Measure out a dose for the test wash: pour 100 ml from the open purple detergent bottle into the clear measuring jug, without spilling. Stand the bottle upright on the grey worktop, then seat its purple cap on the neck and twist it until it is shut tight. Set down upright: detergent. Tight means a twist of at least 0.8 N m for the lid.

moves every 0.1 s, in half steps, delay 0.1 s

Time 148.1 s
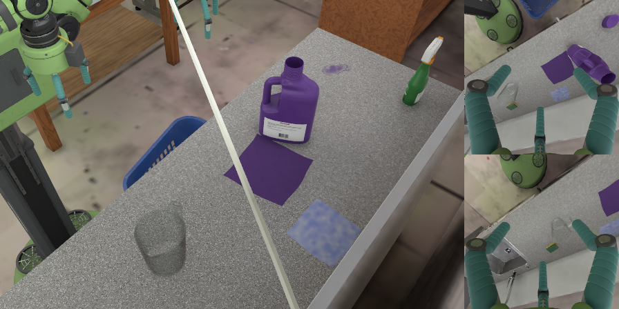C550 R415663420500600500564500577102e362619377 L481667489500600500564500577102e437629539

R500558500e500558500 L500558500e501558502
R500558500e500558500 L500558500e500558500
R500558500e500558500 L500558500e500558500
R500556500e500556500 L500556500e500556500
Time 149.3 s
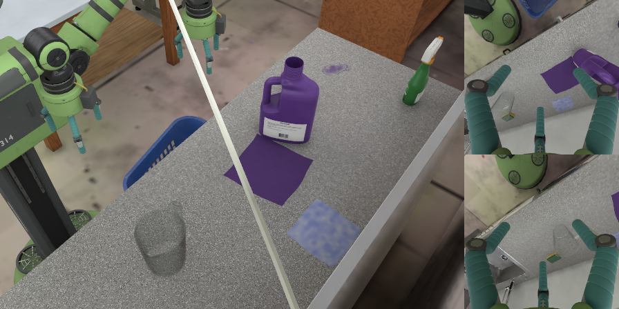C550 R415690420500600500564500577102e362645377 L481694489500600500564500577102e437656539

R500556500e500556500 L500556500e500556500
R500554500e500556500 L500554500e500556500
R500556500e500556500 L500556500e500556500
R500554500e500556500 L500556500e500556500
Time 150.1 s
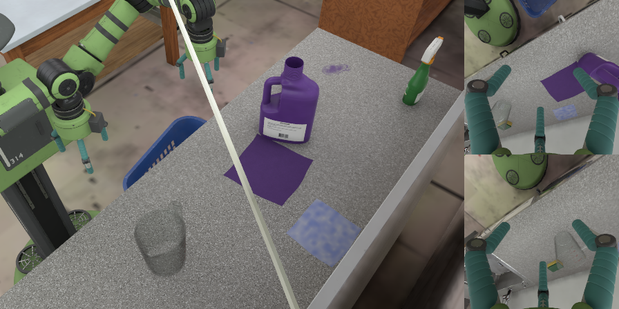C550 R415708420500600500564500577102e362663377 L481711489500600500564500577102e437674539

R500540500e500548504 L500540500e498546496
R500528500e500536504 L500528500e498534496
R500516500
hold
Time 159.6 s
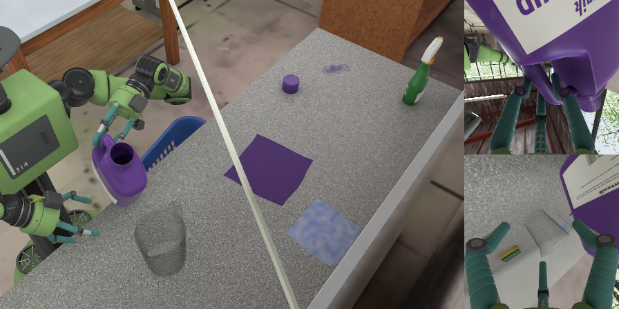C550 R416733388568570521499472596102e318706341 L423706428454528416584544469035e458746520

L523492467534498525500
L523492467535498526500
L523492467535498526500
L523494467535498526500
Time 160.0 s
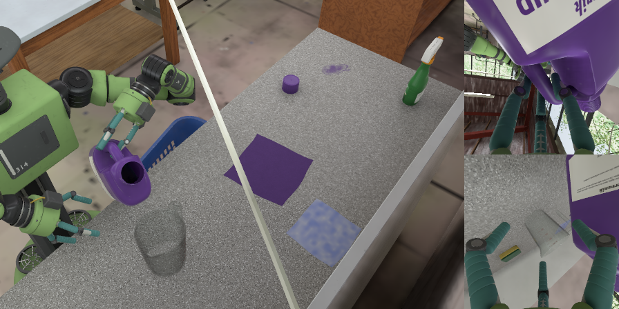C550 R416733388568570521499472596102e318706341 L427705423450537422577561480035e462739512

L522498469535498526500
L519506473537498526500
L517516478537498526500
L515520479537498526500
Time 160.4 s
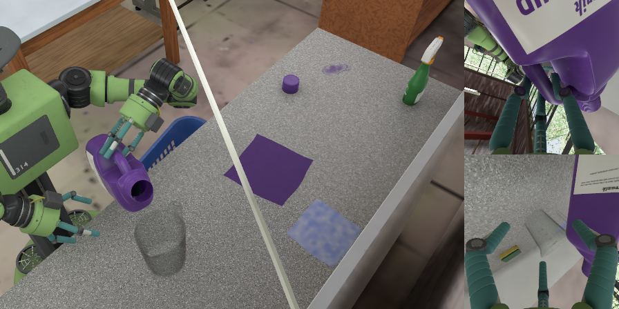C550 R416733388568570521499472596102e318706341 L430705418444545430567574494035e464734503

L514518481535498526500
L515508479532498525500
L515496479532498524500
L518484475528498521500
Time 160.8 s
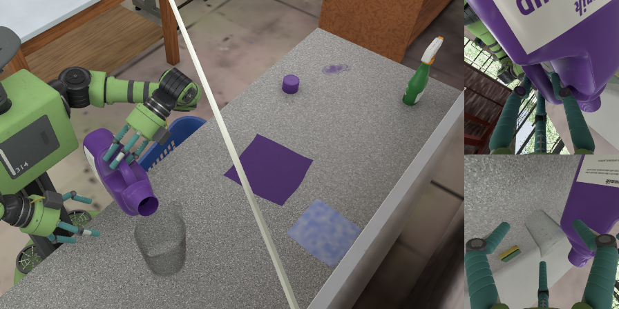C550 R416733388568570521499472596102e318706341 L433708414437549440555583511035e464731496

L517476473528500521500
L517472473526500520500
L517470473525498518500
L514472477521498515500
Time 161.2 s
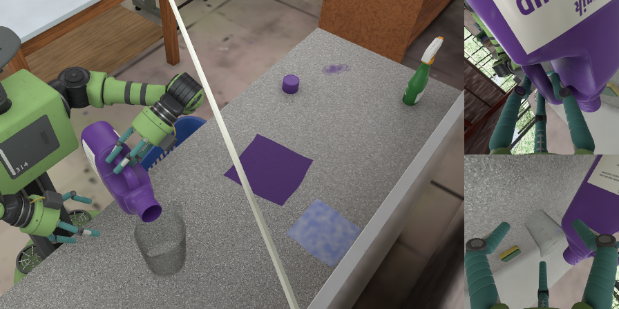C550 R416733388568570521499472596102e318706341 L436705411432551446547586522035e464727489

L512478482516498513500
L506484489510498509500
L504492494
L502496499503500503500
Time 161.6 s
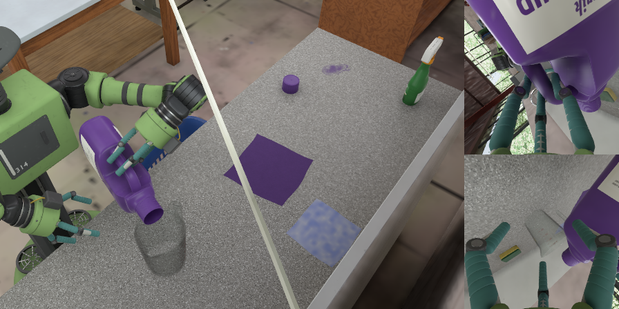C550 R416733388568570521499472596102e318706341 L438702408430551450541586530035e463723484

L501498502503500503500
hold
L498496501503500503500
hold
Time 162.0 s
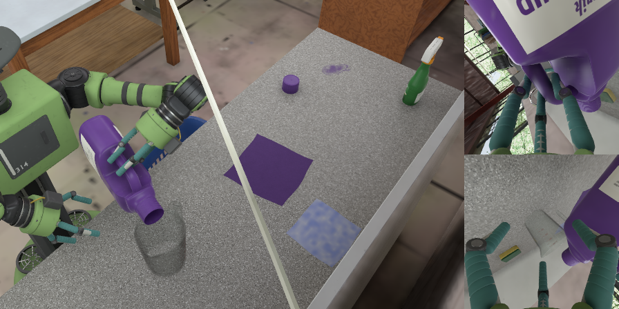C550 R416733388568570521499472596102e318706341 L438702407430551450540586531035e463722483

hold
L506494500505502507500
L513490499508502510500
L514488496512502512500
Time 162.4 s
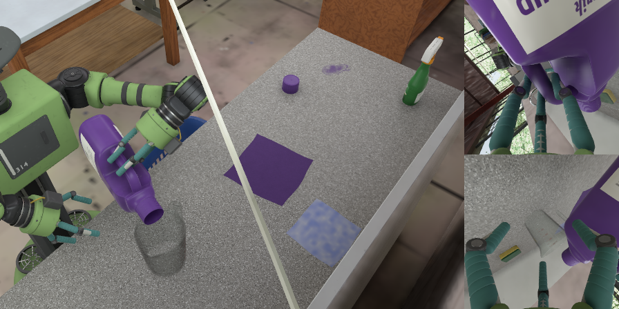C550 R416733388568570521499472596102e318706341 L438702407429550451539586531035e463722483

L512488493514500512500
L509488490515498511500
L508490488515498511500
L505492491
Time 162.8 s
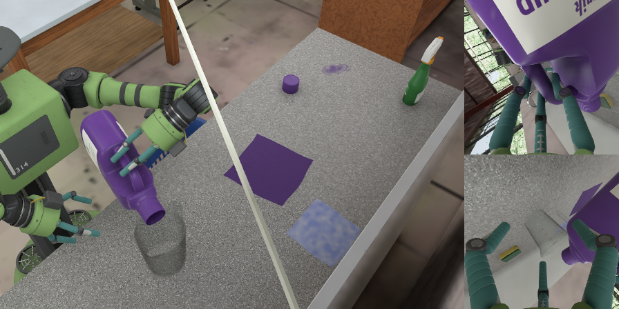C550 R416733388568570521499472596102e318706341 L440700406425549455534586537035e462720479

hold
hold
hold
hold
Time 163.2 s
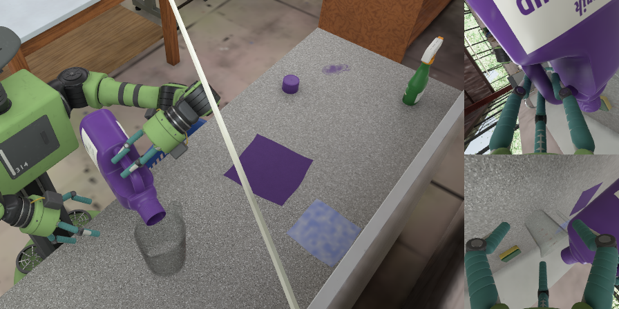C550 R416733388568570521499472596102e318706341 L441700405425549456532586540035e462718477

hold
hold
hold
hold
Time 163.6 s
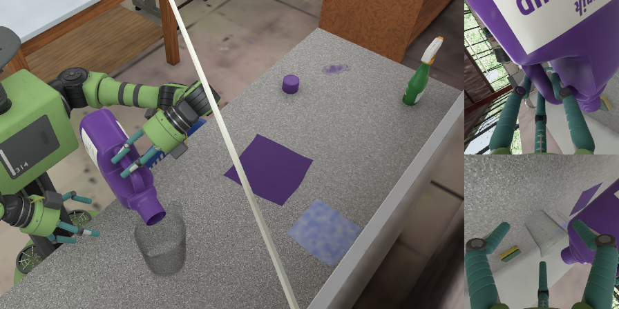C550 R416733388568570521499472596102e318706341 L441700405425549456532586540035e462718477

hold
L502496499503500503500
L503496497506500504500
hold
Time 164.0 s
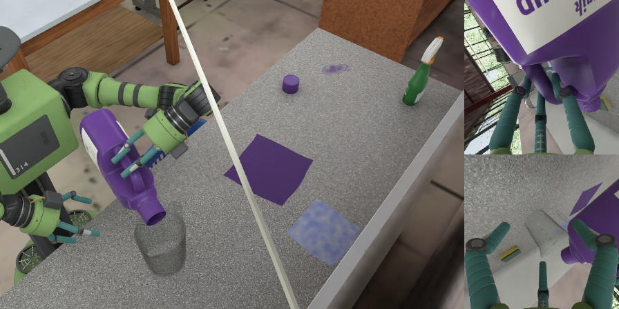C550 R416733388568570521499472596102e318706341 L441699405424549456532586540035e462718477

hold
hold
hold
hold
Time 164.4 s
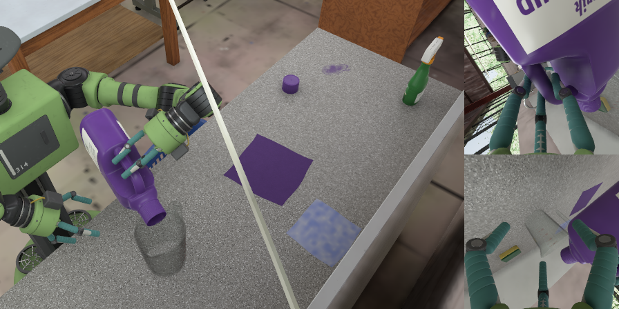C550 R416733388568570521499472596102e318706341 L441699405424549457531585542035e462718476

hold
hold
L498496501
hold
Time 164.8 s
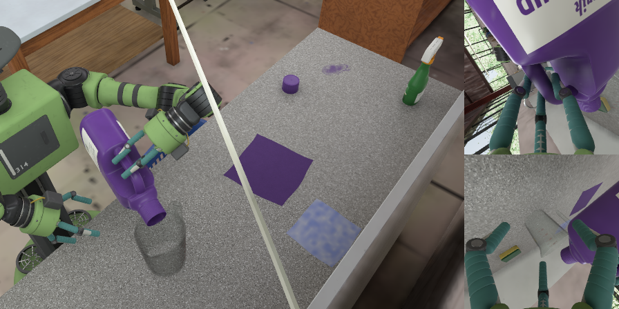C550 R416733388568570521499472596102e318706341 L441699405424549457531585542035e461718476

hold
hold
hold
hold
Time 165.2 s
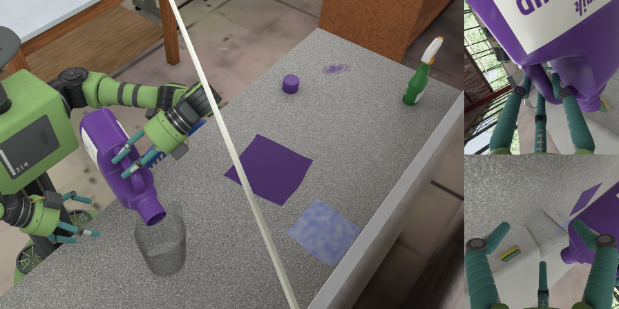C550 R416733388568570521499472596102e318706341 L441699405424549457531585542035e461717476

hold
hold
L500496500503500503500
L501496497506500504500
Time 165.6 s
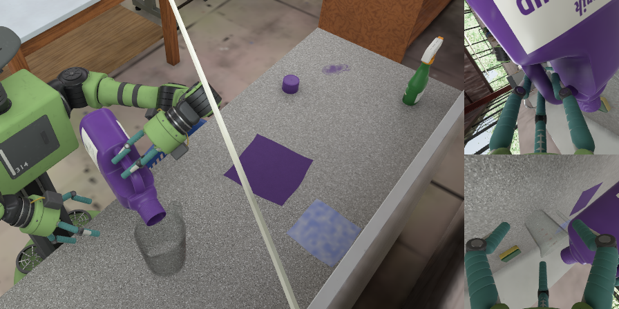C550 R416733388568570521499472596102e318706341 L441699405424549457531585542035e461717476

hold
hold
hold
hold
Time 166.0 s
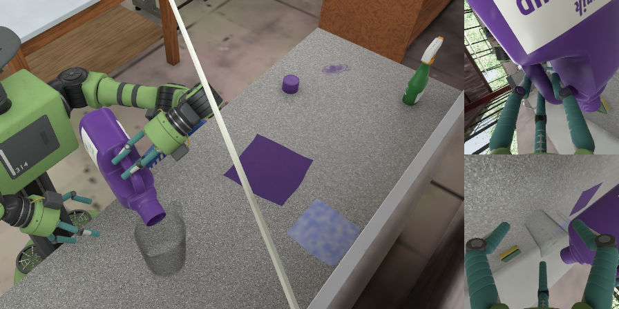C550 R416733388568570521499472596102e318706341 L441699404423549458530585543035e461717475

hold
hold
hold
hold
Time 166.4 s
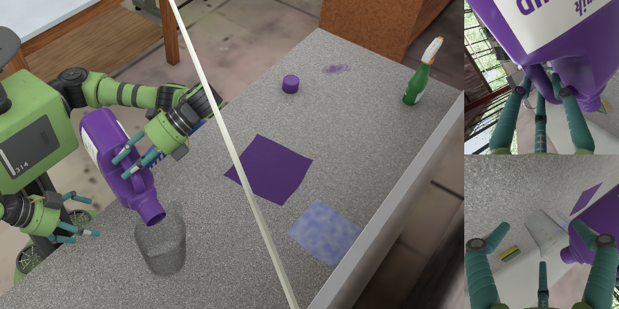C550 R416733388568570521499472596102e318706341 L441699404423549458530585543035e461717475

hold
hold
L502496499504500505500
L503496497
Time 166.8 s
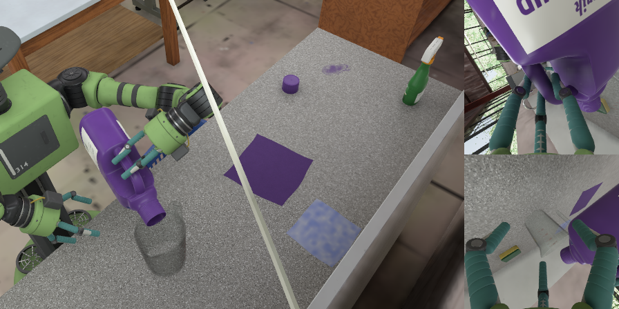C550 R416733388568570521499472596102e318706341 L442699404423549458530585543035e461717475

L503496497506500504500
L501496497503500503500
hold
hold
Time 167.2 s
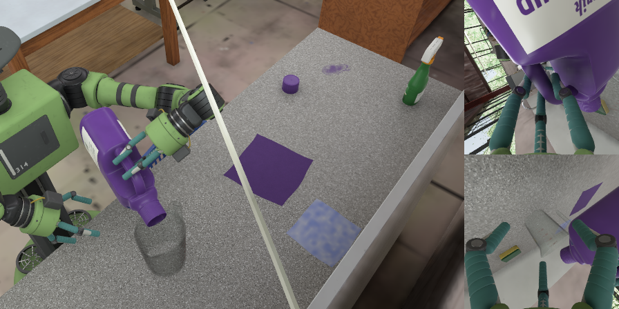C550 R416733388568570521499472596102e318706341 L442699404423548459529585545035e461716474

hold
hold
hold
hold
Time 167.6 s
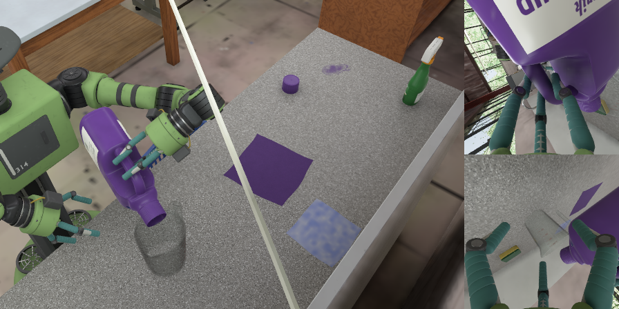C550 R416733388568570521499472596102e318706341 L442699403423548459529585545035e461716474

hold
hold
L500496500503500503500
L501494497506500504500
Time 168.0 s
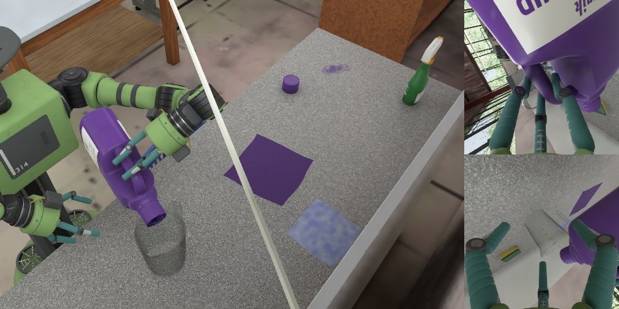C550 R416733388568570521499472596102e318706341 L442699403423548459529585545035e461716474

hold
hold
L500496500
hold
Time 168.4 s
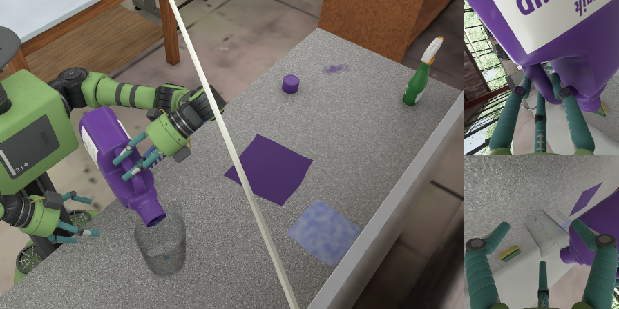C550 R416733388568570521499472596102e318706341 L442698403422548460528584546035e460715473

hold
hold
hold
hold
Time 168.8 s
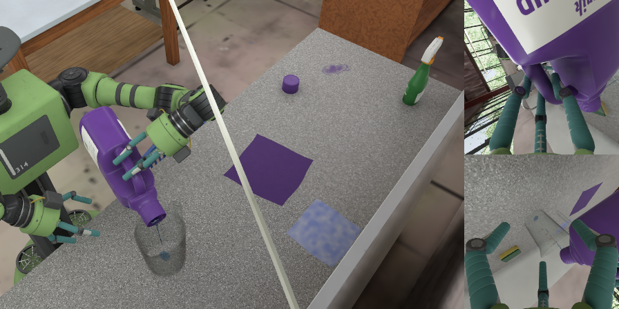C550 R416733388568570521499472596102e318706341 L442698403422548460528584546035e460715473

hold
hold
hold
L502496499503500503500
